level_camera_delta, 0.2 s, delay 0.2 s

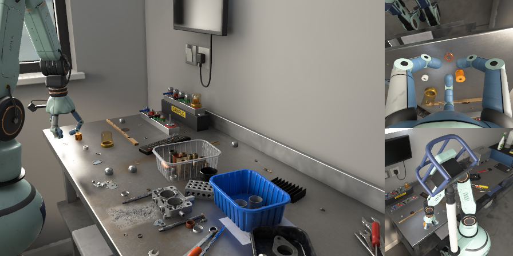R -452 455 1186, 1 100 1, 15 -1 99, 32, tips 0 -24 132, 21 12 133, -21 11 133. Base. Camera 488, 0 34 94, 100 -1 0

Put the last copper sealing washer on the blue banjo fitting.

R498519499500501501499i500500500m500500500
